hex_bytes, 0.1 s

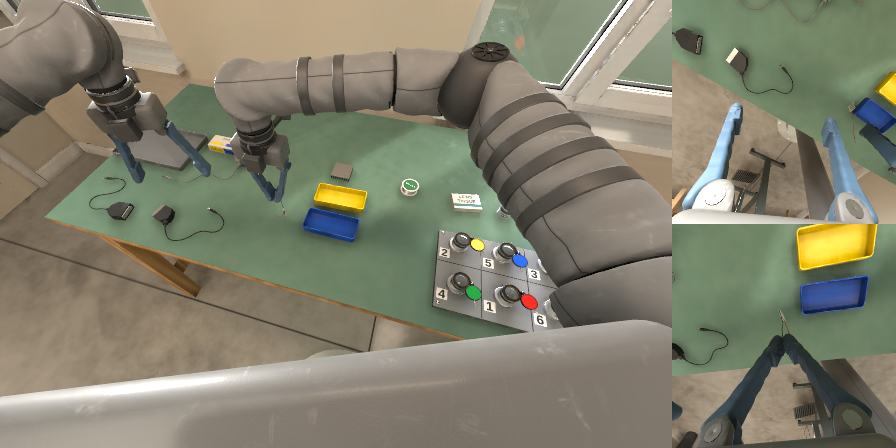R -143 477 393, 0 100 0, 97 0 -24, 0. L -349 408 398, 0 100 0, 99 0 13, 124. Camera 633, 0 84 55, 100 0 0

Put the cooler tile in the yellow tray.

89185C800800800855FFF800800800800800800000
